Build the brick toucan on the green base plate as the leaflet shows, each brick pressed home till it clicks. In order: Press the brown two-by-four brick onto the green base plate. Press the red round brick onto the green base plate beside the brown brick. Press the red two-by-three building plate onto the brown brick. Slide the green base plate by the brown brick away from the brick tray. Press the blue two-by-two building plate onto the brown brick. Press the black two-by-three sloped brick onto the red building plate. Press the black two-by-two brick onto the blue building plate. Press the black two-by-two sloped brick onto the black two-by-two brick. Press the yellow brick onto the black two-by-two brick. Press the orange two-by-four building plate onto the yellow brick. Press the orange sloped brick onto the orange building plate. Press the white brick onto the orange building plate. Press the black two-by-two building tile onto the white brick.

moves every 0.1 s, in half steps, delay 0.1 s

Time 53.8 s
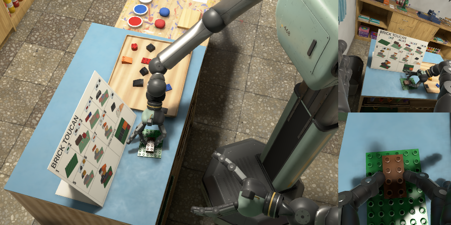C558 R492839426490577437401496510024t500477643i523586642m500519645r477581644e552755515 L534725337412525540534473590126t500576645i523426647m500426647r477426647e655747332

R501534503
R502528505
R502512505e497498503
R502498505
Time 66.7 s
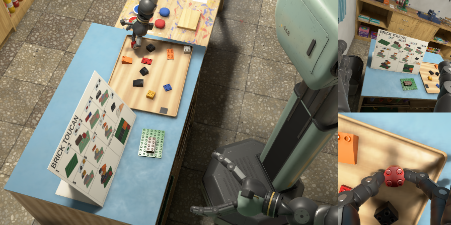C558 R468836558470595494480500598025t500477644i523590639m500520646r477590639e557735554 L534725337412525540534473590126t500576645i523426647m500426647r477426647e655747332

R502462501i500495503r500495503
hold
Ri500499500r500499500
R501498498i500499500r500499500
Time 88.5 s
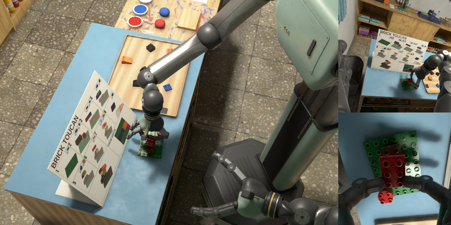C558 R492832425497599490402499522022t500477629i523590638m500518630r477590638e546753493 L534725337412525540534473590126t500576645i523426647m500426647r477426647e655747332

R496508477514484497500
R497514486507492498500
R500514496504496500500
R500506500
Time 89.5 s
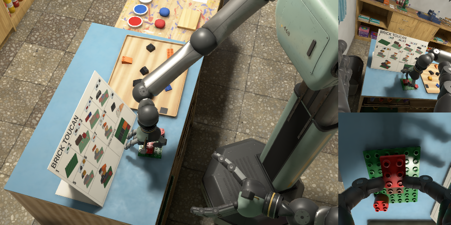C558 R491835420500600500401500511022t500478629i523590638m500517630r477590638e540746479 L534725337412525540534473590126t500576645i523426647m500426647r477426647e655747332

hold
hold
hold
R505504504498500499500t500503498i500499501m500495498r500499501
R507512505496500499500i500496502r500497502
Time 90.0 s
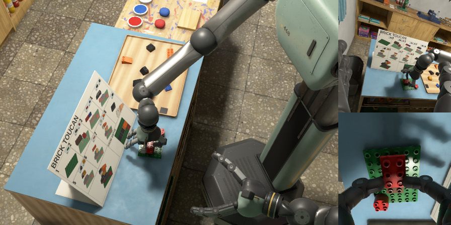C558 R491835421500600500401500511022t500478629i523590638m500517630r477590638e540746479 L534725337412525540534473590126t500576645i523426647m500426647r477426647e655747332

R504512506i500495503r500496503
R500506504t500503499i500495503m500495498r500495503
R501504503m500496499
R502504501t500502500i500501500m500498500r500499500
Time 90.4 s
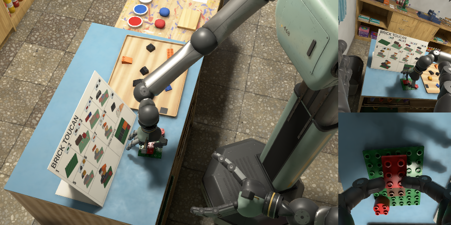C558 R491838421501600499401501511019t500479628i523586641m500516630r477586641e540747480 L534725337412525540534473590126t500576645i523426647m500426647r477426647e655747332

Ri500503498r500503498
Rt500502499i500504498r500505497
Ri500503498
Rt500503499m500497500r500502499
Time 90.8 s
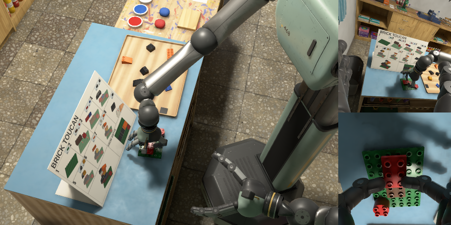C558 R491838421500600499401501511019t500479629i523587640m500516630r477587640e540747480 L534725337412525540534473590126t500576645i523426647m500426647r477426647e655747332

Rt500504498i500499500m500496499r500499501
R501498503500498500500i500497502m500495499r500497502
R503496503500496500500i500496502r500495503
R504494501500496500500i500496502
Ri500496502r500496502
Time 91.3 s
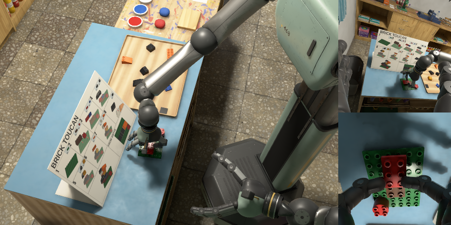C558 R491838421500600498401501510019t500479629i523587640m500516630r477587640e540747480 L534725337412525540534473590126t500576645i523426647m500426647r477426647e655747332

R502498501
R502502501
hold
hold
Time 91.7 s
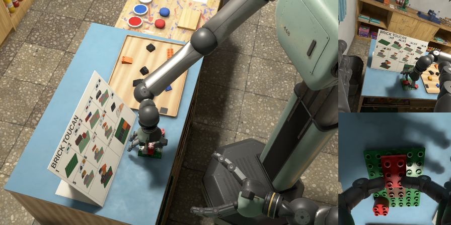C558 R492838421501600499400501509019t500478629i523583643m500515630r477583643e540747480 L534725337412525540534473590126t500576645i523426647m500426647r477426647e655747332

hold
R501506503t500507497m500492497
R501514503t500509496i500499501m500489495r500499501
R503518503i500497501r500497501
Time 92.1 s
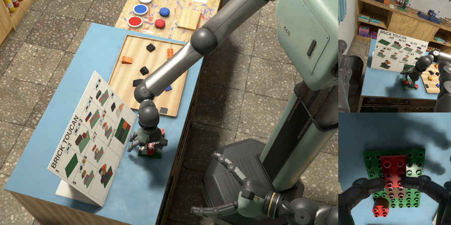C558 R492839421500600498400501509019t500478629i523582643m500515630r477583643e540746480 L534725337412525540534473590126t500576645i523426647m500426647r477426647e655747332

R503522503i500497502r500496502
R503520503i500497502
Ri500498501m500488495r500498501
R503510503
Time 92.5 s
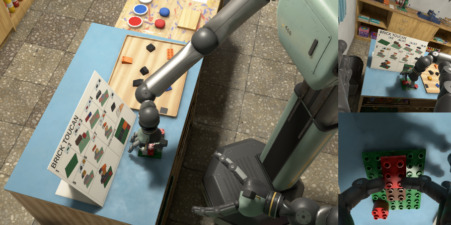C558 R492840421500600498400500509019t500478628i523580645m500515629r477579644e540746479 L535725337412525540534473590126t500576645i523426647m500426647r477426647e655747332

R502504505
R502502505
hold
hold
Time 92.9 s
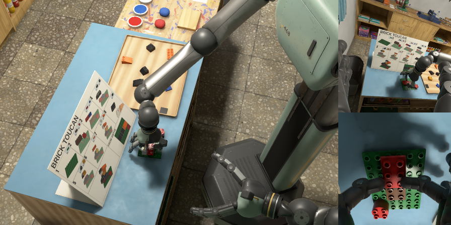C558 R491839420500600499400501509019t500478629i523578645m500515629r477578645e540746479 L534725337412525540534473590126t500576645i523426647m500426647r477426647e655747332

R505500504t500507497m500491496
R503496503t500502499m500497499
R503496503t500499500m500500499
Rm500501500
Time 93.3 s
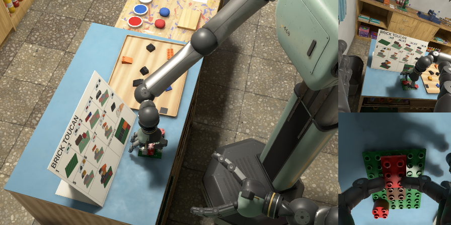C558 R492839421501600499400501509019t500478629i523578645m500515630r477578645e540747480 L534725337412525540534473590126t500576645i523426647m500426647r477426647e655747332

R503496503t500498500
R501494503t500498500m500502500
R501490503t500496500m500504500
R501486503t500493500i500508496m500509500r500508496e491494501
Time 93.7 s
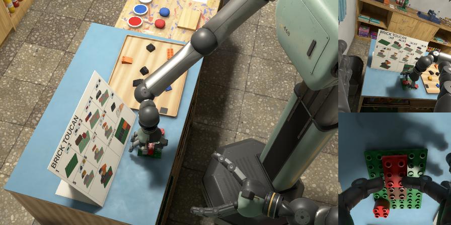C558 R492839421501600499400501509022t500477629i523578645m500517630r477578645e540747480 L534725337412525540534473590126t500576645i523426647m500426647r477426647e655747332

R501478503t500491500i500514492m500514500r500514492
R503470508t500492501i500514492m500515500r500514492
R513468522496504500500t500496501i500513491m500512500r500513491
R524470539489508500500t500498500i500511492m500508499r500511492
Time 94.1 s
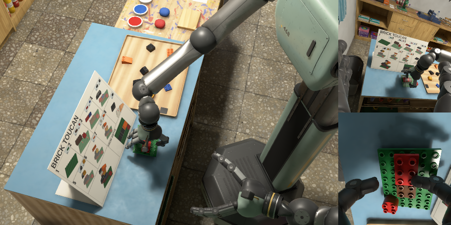C558 R492834422500600498400500509045t500469629i523591638m500532630r477591638e540747481 L534725337412525540534473590126t500576645i523426647m500426647r477426647e655747332

R529480552482516502500i500509493m500504499r500509493
R533492560477522504500m500501500
R538500568476526506500i500504497m500498500r500503497
R539502571476530506500m500496500
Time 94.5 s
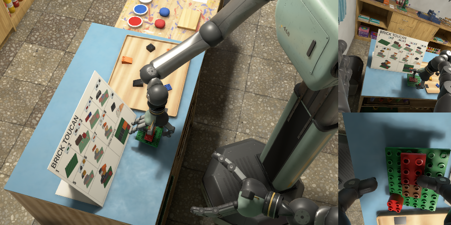C558 R498830433496599484403500522051t500468629i523601630m500537630r477601630e549755498 L534725337412525540534473590126t500576645i523426647m500426647r477426647e655747332

R541504572479532505500m500495500
R543504577483532506500m500495500
R542506587489534506500m500496501r500501500
R537506594492536503500
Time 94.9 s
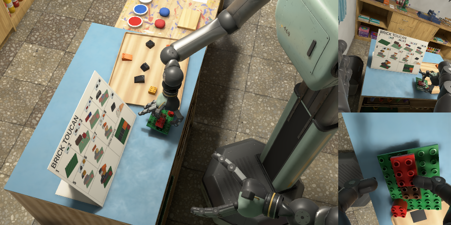C558 R507830448487595473410500544045t500468629i523603629m500531630r477602629e568761520 L534725337412525540534473590126t500576645i523426647m500426647r477426647e655747332

R525506596497538501500
R515506596503538499500
R503506593507536494500t500501500m500502501e527486536
R493504590510534491500m500503501
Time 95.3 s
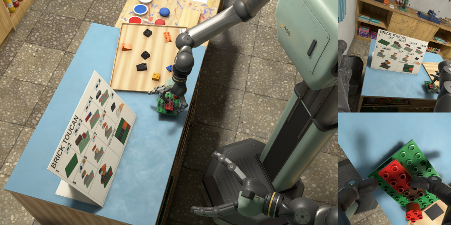C558 R511831468479595476426500567042t500468629i523603629m500527630r477603629e583759535 L534725337412525540534473590126t500576645i523426647m500426647r477426647e655747332

R492502587511534487500
R493502579513532484500
R493502573514528480500
R493502568515526478500
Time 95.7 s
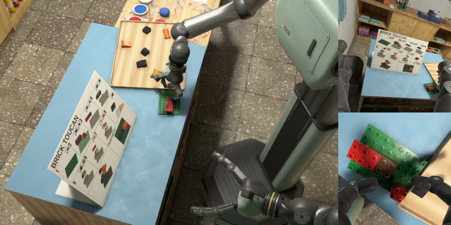C558 R509832486485598489444501583044t500469629i523603629m500530631r477603629e584758537 L534725337412525540534473590126t500576645i523426647m500426647r477426647e655747332

R493504557512522479500e441494486
R493508545509518482500e435476513
R495510535507510488500e450474519
R499510525505504493500
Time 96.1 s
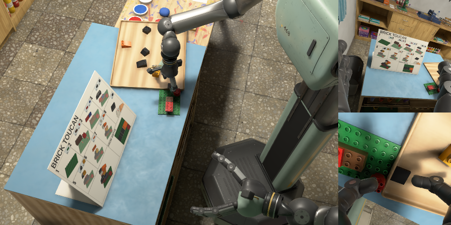C558 R508834498498600499458500591044t500469629i523603629m500530631r477603629e573756536 L534725337412525540534473590126t500576645i523426647m500426647r477426647e655747332

R503508510
R503502503
R502498501500500500500
hold
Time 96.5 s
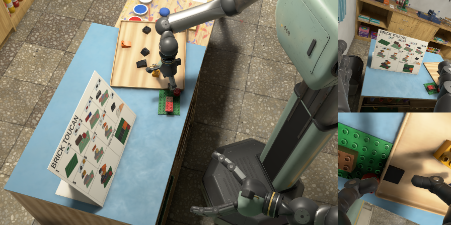C558 R508835500500600500459500591044t500469629i523603629m500530631r477603629e570755538 L534725337412525540534473590126t500576645i523426647m500426647r477426647e655747332

R500496500
R502478494496490505500e500488522
R504456489493480512500e504474545
R505442487492474516500e504462562
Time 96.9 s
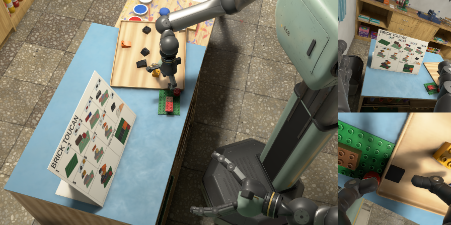C558 R508833499498600499456500590044t500469629i523603629m500530631r477603629e570754539 L534725337412525540534473590126t500576645i523426647m500426647r477426647e655747332

R506442485490472515500e500456562
R506464490492482510500e499468540
R502486494497492503500
hold
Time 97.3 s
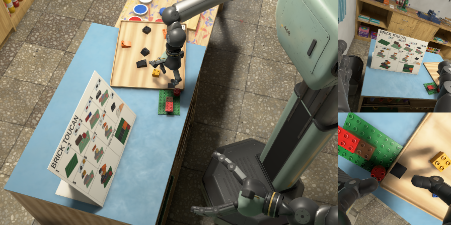C558 R509823496489599492441500581044t500469629i523603629m500530631r477603629e571746551 L534725337412525540534473590126t500576645i523426647m500426647r477426647e655747332

hold
hold
hold
Rt500498502m500502502
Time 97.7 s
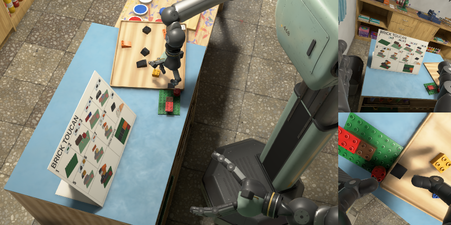C558 R508823496489599492441500580044t500469629i523603629m500530631r477603629e571746551 L534725337412525540534473590126t500576645i523426647m500426647r477426647e655747332

Rt500490510m500511509
Rt500478516m500527516
Rt500466515m500533514
Rt500468508m500528507
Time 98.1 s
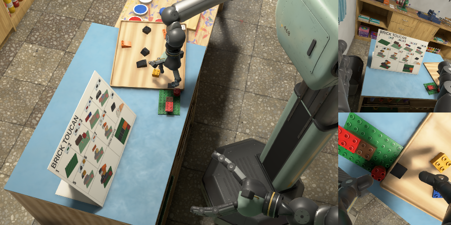C558 R508823496489599492441500580076t500455641i523603629m500549644r477603629e571746551 L534725337412525540534473590126t500576645i523426647m500426647r477426647e655747332

Rt500478502m500519500
Rt500487498
hold
hold
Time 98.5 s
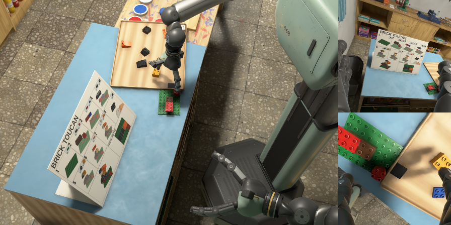C558 R508823496489599492441500580126t500427646i523603629m500573646r477603629e571746551 L534725337412525540534473590126t500576645i523426647m500426647r477426647e655747332

R503500499499496504500t500505499m500496500
R503500497495490507500t500509500m500492500
R503500493495484509500t500511500m500489500
R502502488491478512500t500510500m500489500
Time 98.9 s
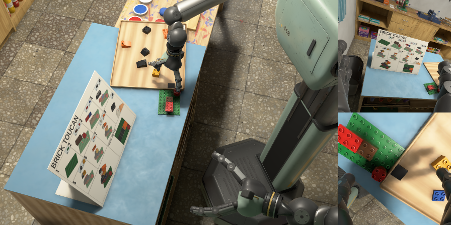C558 R508823495487599489437500577117t500432645i523603629m500568647r477603629e572745552 L534725337412525540534473590126t500576645i523426647m500426647r477426647e655747332

R505504482489474513500t500509500m500489500
R505504482486472514500m500489500
R503504482485470516500t500505500m500489500
R505504482483468515500t500505500m500489500
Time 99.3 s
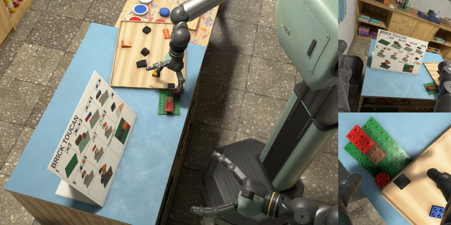C558 R509824491481596478423499563095t500442645i523603629m500554647r477603629e578744556 L534725337412525540534473590126t500576645i523426647m500426647r477426647e655747332

R504504484484470513500t500507499m500489500
R502504484482470512500t500508499m500488500
R503504482480470512500t500508499m500488500
R503504482481470510500t500508500m500488500
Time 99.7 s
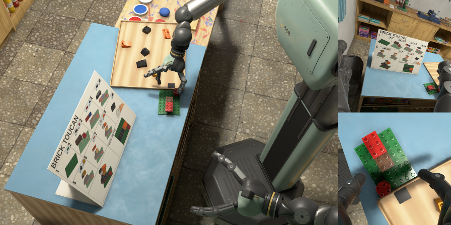C558 R509825487479590461410498544074t500449645i523603629m500541647r477603629e582741559 L534725337412525540534473590126t500576645i523426647m500426647r477426647e655747332

R502506484482468508500t500509500m500495500
R500504483482470508500t500509500m500495500
R502506484481470505500t500509500
R502508484481470505500t500510500m500498500
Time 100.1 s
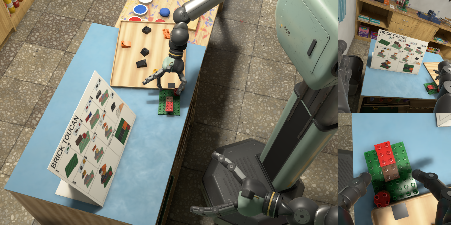C558 R509826483483583447403497525059t500456645i523603629m500533647r477603629e581741559 L534725337412525540534473590126t500576645i523426647m500426647r477426647e655747332

R501506485483474504500t500503500m500495499
R503506486486478503500t500512498i500497502m500481495r500498502
R502508488491486501500t500502500i500499500m500501500r500499500
R502512488496494500500i500501499m500503501
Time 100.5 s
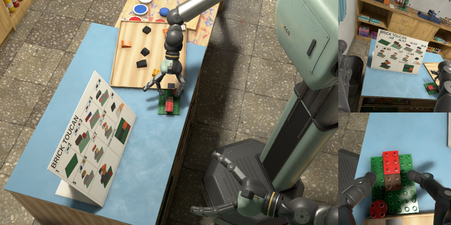C558 R510828479494575434400495504038t500466644i523601631m500522645r477602630e575742556 L534725337412525540534473590126t500576645i523426647m500426647r477426647e655747332

R503510493498498499500t500500501i500502498m500510502r500502498
hold
Rr500504496
Rr500504497
hold
